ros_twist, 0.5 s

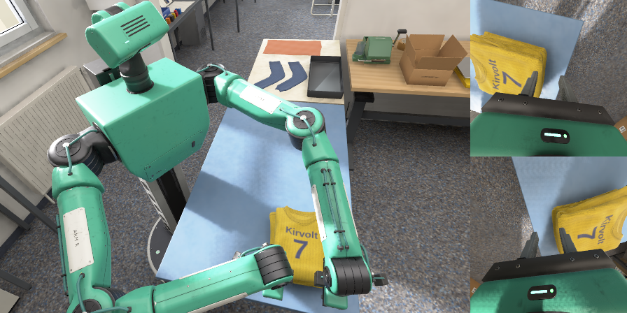R 613 -33 130, -8 20 -98, -54 82 21, 44. L 722 45 132, -15 14 -98, 54 -82 -20, 44. Base. Camera 761 -252 910, -54 44 -72, 70 71 -8

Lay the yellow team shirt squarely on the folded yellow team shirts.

right_twist: {linear: {x: -0.001, y: 0.005, z: 0.071}, angular: {x: -0.14, y: -0.09, z: 0.01}}
right_gripper: {position: 0.056}
left_twist: {linear: {x: -0.002, y: 0.004, z: 0.070}, angular: {x: -0.12, y: -0.09, z: 0.00}}
left_gripper: {position: 0.056}
cmd_vel: {linear: {x: 0.000, y: 0.000}, angular: {z: 0.000}}
